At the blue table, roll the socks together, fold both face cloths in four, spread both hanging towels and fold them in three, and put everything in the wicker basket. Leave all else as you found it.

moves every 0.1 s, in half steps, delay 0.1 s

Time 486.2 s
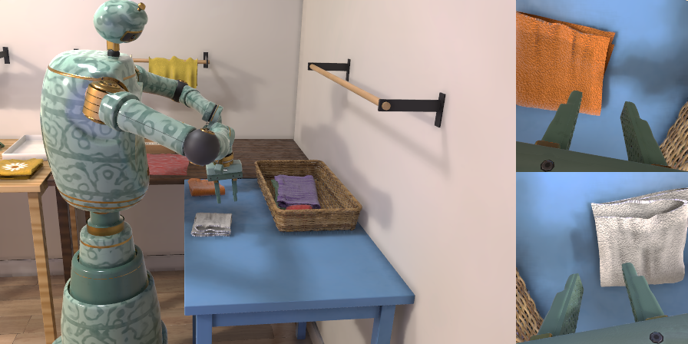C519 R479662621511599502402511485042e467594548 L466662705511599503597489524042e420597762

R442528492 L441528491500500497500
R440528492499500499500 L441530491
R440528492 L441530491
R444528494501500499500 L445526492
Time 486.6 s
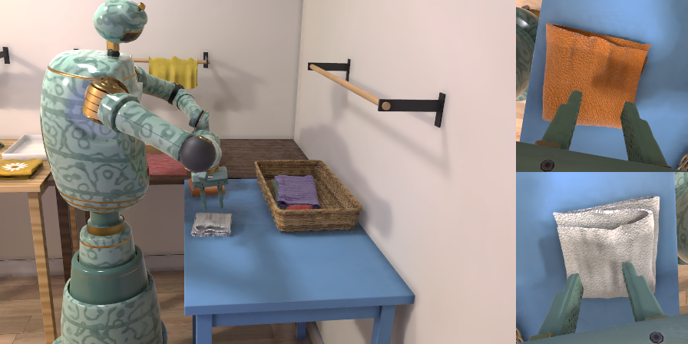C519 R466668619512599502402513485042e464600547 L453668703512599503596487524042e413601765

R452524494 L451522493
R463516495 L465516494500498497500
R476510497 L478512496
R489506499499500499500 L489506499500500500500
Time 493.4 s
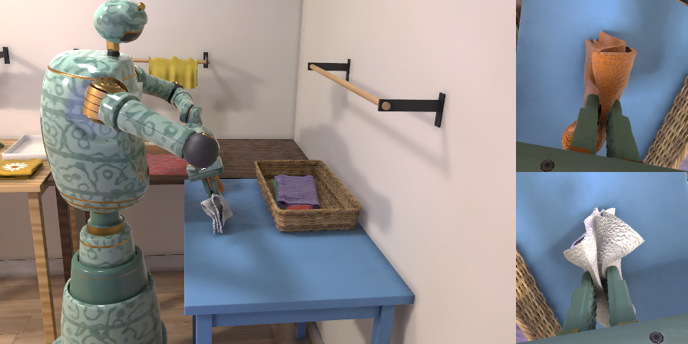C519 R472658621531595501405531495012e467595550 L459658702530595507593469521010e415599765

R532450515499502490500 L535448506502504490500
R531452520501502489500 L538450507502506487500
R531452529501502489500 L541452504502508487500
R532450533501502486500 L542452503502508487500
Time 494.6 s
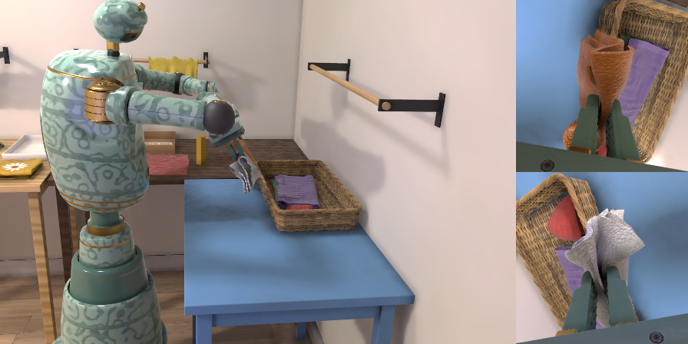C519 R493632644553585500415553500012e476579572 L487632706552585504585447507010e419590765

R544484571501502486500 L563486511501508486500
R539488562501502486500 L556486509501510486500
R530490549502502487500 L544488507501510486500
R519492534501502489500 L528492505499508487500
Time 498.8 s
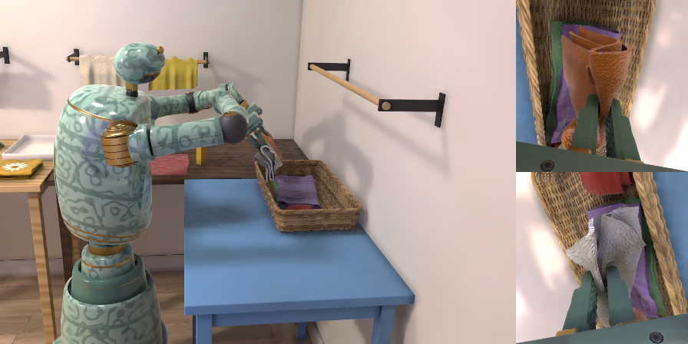C519 R514629665567574498426567502012e484592594 L514629710567574499574433499010e433609765

R572508521501498492500 L582508502501500492500
R574508520501498492500 L584508501501500492500
R573510519501498492500 L581510501501502492500
R568512517501500492500 L575512500499500493500
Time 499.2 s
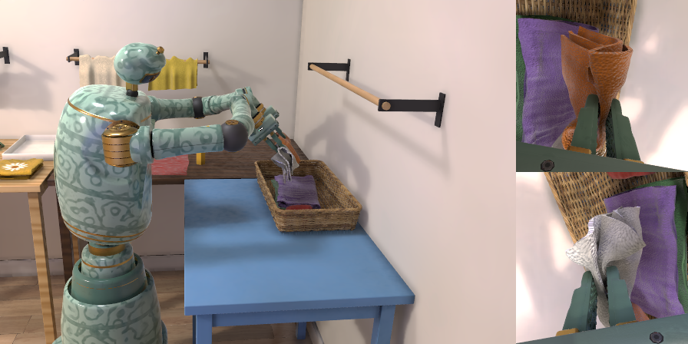C519 R529632669570571498429570501012e484599598 L531632711570571499571430499010e441613759

R566514514502500493500 L569514500499500493500
R565518507502498493500 L568518498501500492500
R566522503502498493500 L570522497
R571526499501500492500 L571526496500500494500
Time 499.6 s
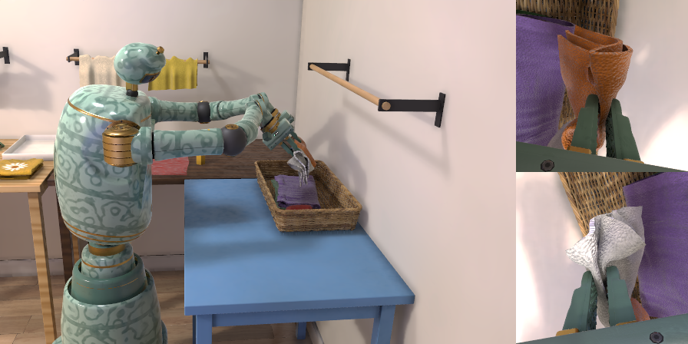C519 R543636672573569498431573501012e483604603 L546636711573569498569427498010e447616752

R570528497 L567528497499500493500
R558530496502498493500 L557530498501500492500
R544528496501498492500 L543528497501500492500
R531524496 L530526498
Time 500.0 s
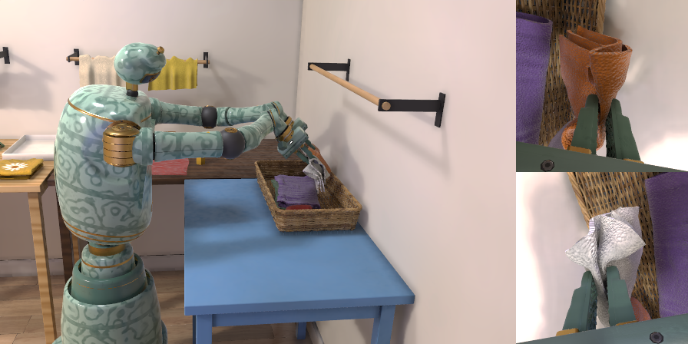C519 R557643671576565498435576501012e482608608 L560643710575566498566425498010e454620741

R514522498 L514522498
R503522500501500501500 L503520500500500500500
R500520500501500504500 L499518499500500503500
R497518500501500504500 L497518500500500506500
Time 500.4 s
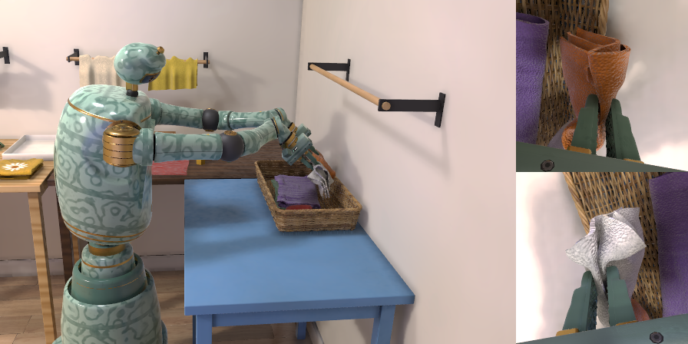C519 R560648671575566498434575501012e481610609 L562648710575566498566425498010e455621739

R486518499501500507500 L487520501499500508500
R473520500499500511500 L473520500499500511500
R463518501499500514500 L463520501501500513500
R459518502499500514500 L457520500502500514500
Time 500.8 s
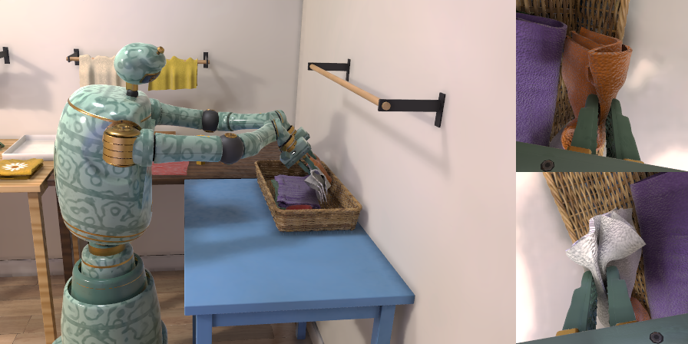C519 R556652671571571498429571501012e481612609 L559652710571571498571429499010e455622740

R462520502500500516500 L462520502500500516500
R466522501500500516500 L466520501500500516500
R470522500499500517500 L470520500502500517500
R473522500500500518500 L472522501502500517500
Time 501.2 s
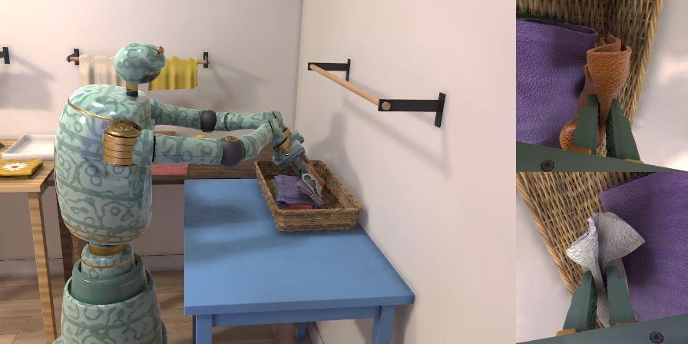C519 R549656671563578498422563501012e482614607 L551656710563578499578437498010e453623743

R473520500502500517500 L474520501499500517500
R474520501502500517500 L476520500499500517500
R476520500499500517500 L476518500500500516500
R476520500499500517500 L479518500500500516500
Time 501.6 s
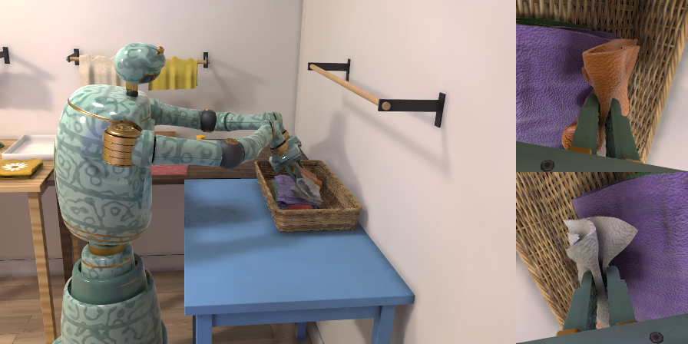C519 R543662671552586498414552502012e481616607 L546661710552585499585448498009e453623743

R479518500500500516500 L480518502500500516500
R479516500500500516500 L479518500500500516500
R482516500500500516500 L480518499500500516500
R483516502500500516500 L483516499500500516500
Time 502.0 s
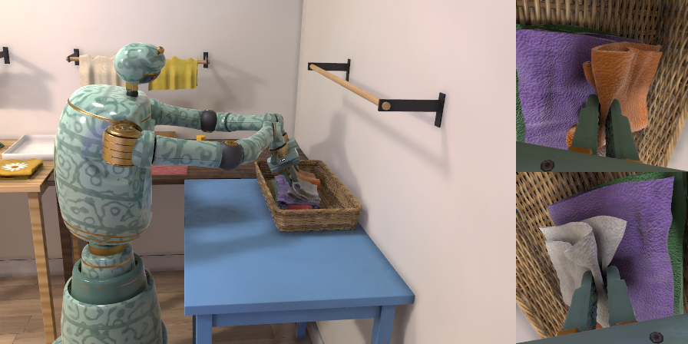C519 R539665671544590498410544502012e481617608 L542665711544590499590456498009e453623742

R487518501501500513500 L487516501502500514500
R489516499501498510500e503502500 L489516499502500511500
R490514498501500510500e503500500 L492514499501500510500e506496495
R493508498501500510500 L493510501501500510500
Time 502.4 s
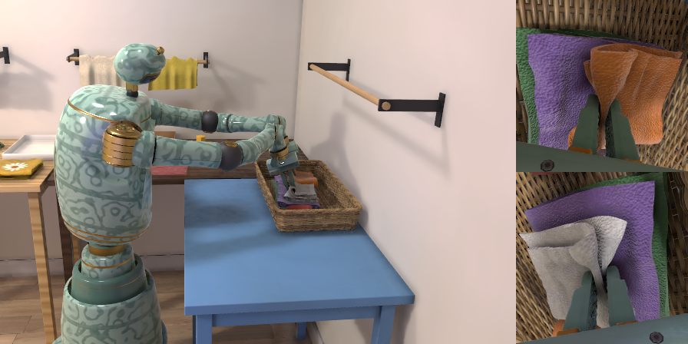C519 R537669671536593499407536501011e480618609 L540669711536593499593464498009e454623740

R496504501501500507500
L496500498
hold
hold
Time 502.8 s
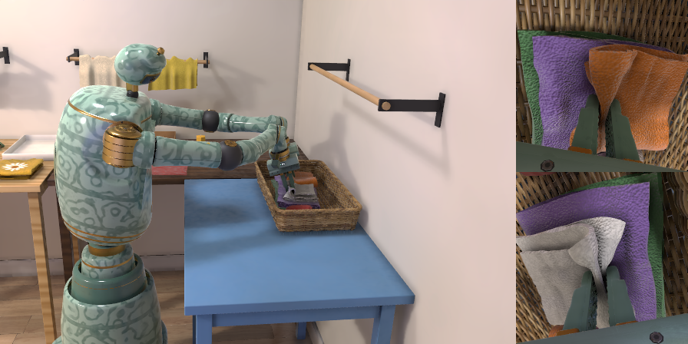C519 R536670671532595499405532502011e480618610 L539670711532595500595468498009e455622739

L499500499499500501500
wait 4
L499498501
hold
hold
hold
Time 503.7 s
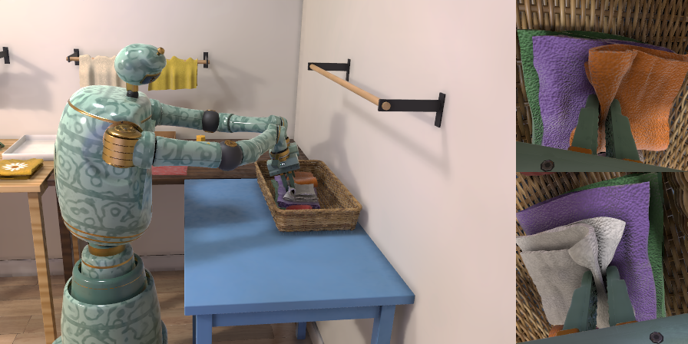C519 R536670671532595499405532502011e480618610 L539670711532595499595468498009e455622739

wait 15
R496498498500500500510 L496498498500500500510
R493498498500500503513 L493498498500500503515
R489500499 L490500501
R489500499500500503511 L487500501501500504512
R486498499500500503500 L486500502
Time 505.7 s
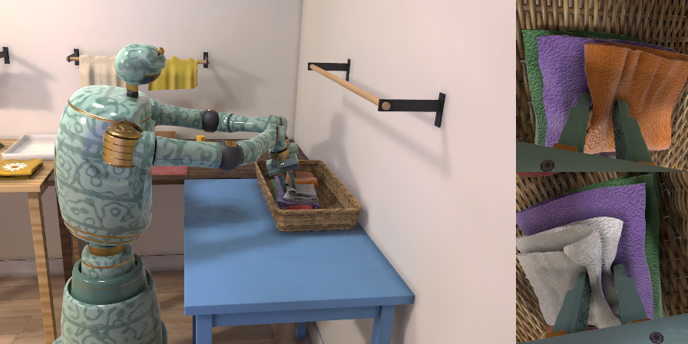C519 R535670671531595499405531502025e480618610 L538670711531595499595469498024e455622740

R486498499500500506500 L487496501500500503500
R484498500501500507500 L484496500500500506500
R484496500499500508500 L484496500499500508500
R484492500499500508500 L484494500501500510500
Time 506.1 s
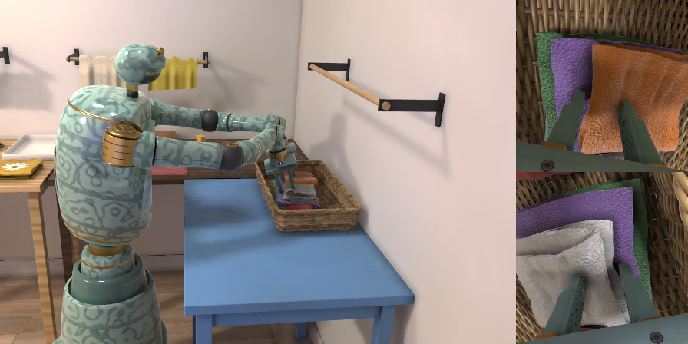C519 R533670671528596499404528502036e481618609 L535670711528596499596472498036e454622741

R484490500501500510500 L484490500501500510500
R484488500501500510500 L486488499501500510500
R489486499499500508500 L487486498501500510500
R492480499 L492480499
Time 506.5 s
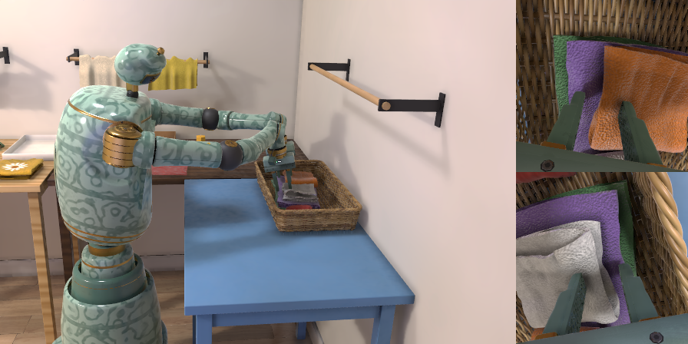C519 R529668671521598499402521502036e481617610 L532668711521598499598479498036e455620740

R494472500 L496474501
R497462500 L496464501
R497458500 L497456500
R497456500 L497454500500500497500
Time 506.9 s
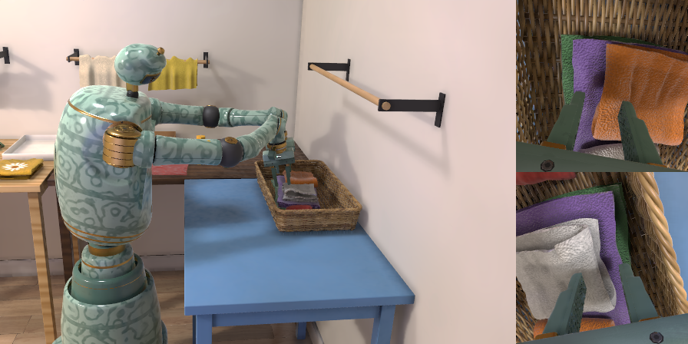C519 R529662671520598499402520502036e481613610 L531662711519598499598481498036e456616741

R497456500 L497458500
R497466500501500499500 L497466500
R499476499500500497500 L499476499
R499488499 L499488499
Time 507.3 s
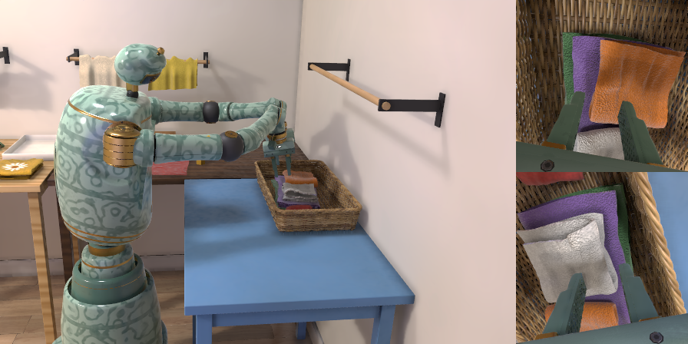C519 R528654671520598500402520502036e482610609 L531654711520598499598480498036e456613742

hold
hold
hold
R498498491500498494513 L496496504499498493512
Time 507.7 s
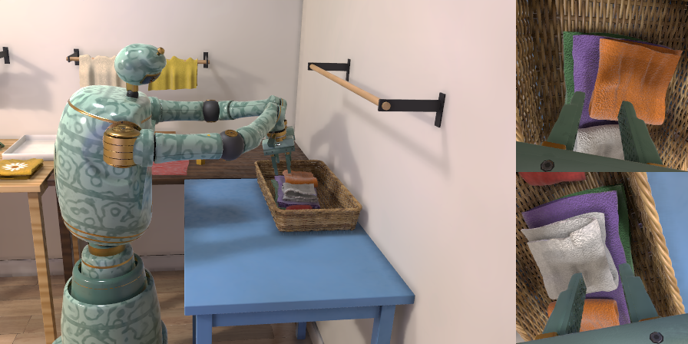C519 R528653671521598499402521502036e481609609 L531653711520598499598480498036e456612741

R494494481501496489525 L490494509499498487525
R489492467501496486500 L478492517501496486500
R484490455501496486512 L469490525501496486512
R479490446499496487500 L463488530501496486500
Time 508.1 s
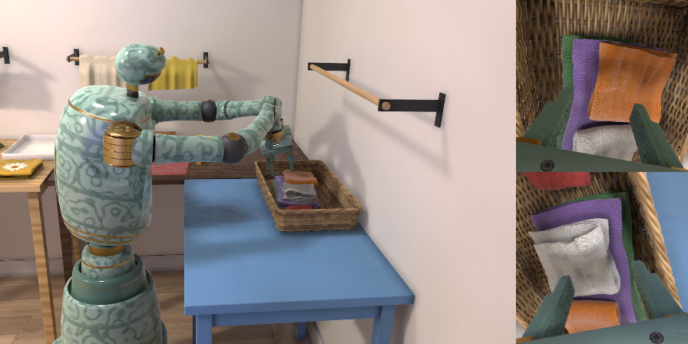C519 R527652667529596500404529500072e485611598 L528652713528596500596472500072e450614750

R477488440499496487513 L458488534499496487512
R476488436498496486500 L455486537499496487500
R477486438499496487512 L457486536499496487513
R478488442499498487500 L461488534501496486500
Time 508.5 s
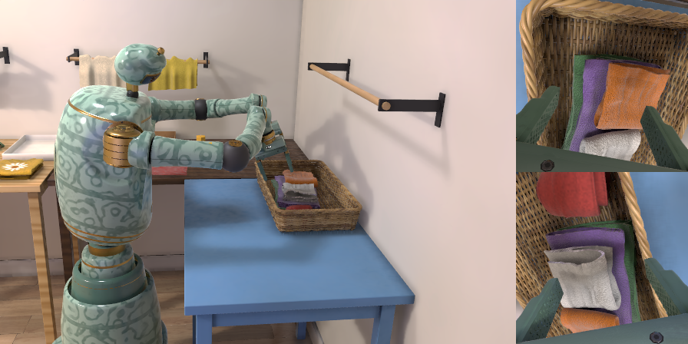C519 R523650656538593501407538497086e486611586 L521650720537593501593463503085e442615758

R480490451499498487512 L467490529501496486512
R487492464499496487500 L475492523501496486500
R493492474499496487500 L484492515499498487500
L493496507499498493500
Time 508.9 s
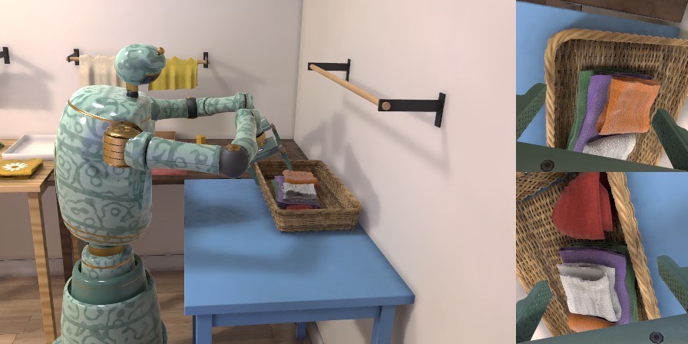C519 R519648646547588503412547495110e486611573 L514648726547588503588453505110e432615766

R499498496500500497500
R500500500 L500500500
hold
R499498499 L497496500
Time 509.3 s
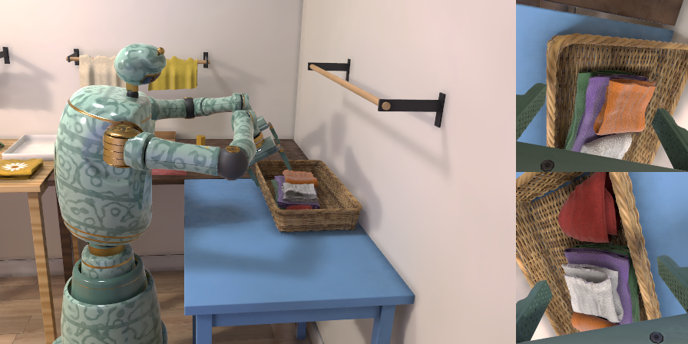C519 R519647644550587503414550494110e486611571 L513648727549587503587451506110e429616767

R496494493500498497500 L493494495500500497500
R494490484500496494500 L489488491500498494500
R489482472500496494500 L480480483501496492500
R485476462500498494500 L472472474501496492500
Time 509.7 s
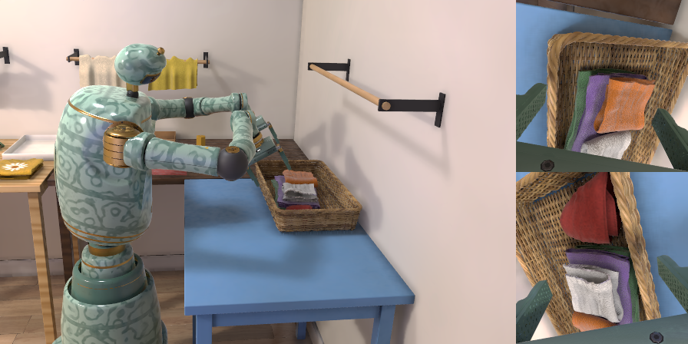C519 R518646642552585504415552493110e485610567 L511646726552586504585448507110e428615768

R483470451500498494500 L464468468502496493500
R481466442500496494500 L458462465500496494500
R478464436499496496500 L456458462500498494500
R477464435499498496500 L456458462500498494500
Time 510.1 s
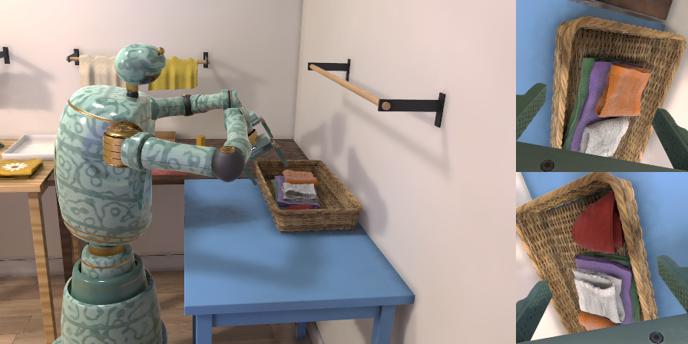C519 R516641633555583506417555491110e483608559 L505640720556583506582444509110e428612769

R477462438500498494500 L456460462500496494500
R480464441500496494500 L456462462500496494500
R482468446 L461464468502496493500
R484474455500496497500 L468468473502498493500
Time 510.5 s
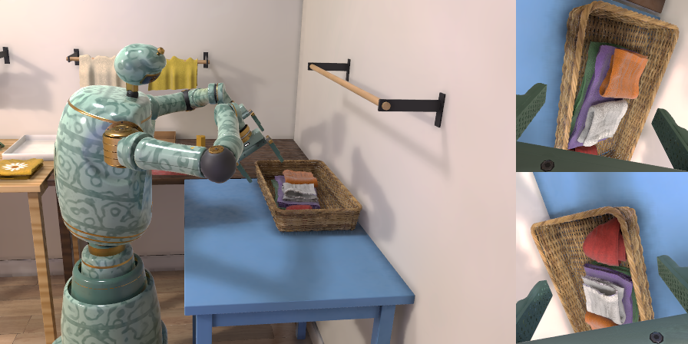C519 R511632619558581508420559489110e476603542 L495631711560580507579439510110e430605768

R488480468500496494500 L477478480500498494500
R494486478500498494500 L485486486500496494500
R496494490 L492492494
R497498497 L496496498500500500500
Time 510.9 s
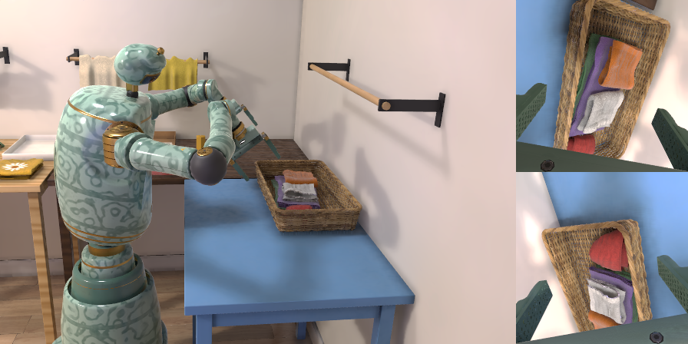C519 R509629613560579509422561488110e473603537 L491627707563577509576436512110e431602767

hold
L500500500
hold
hold
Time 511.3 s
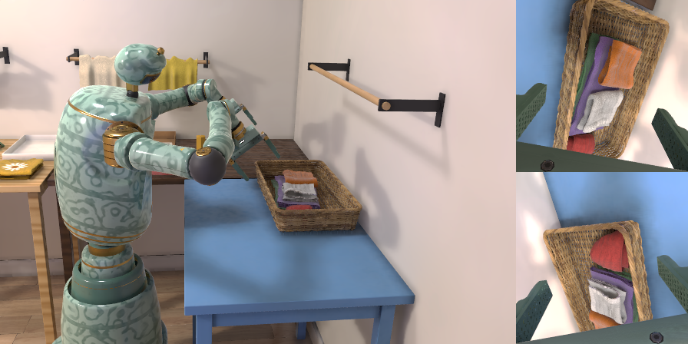C519 R509629612561579509422561488110e472602537 L491626707563577509576436512110e431602767

hold
hold
hold
hold
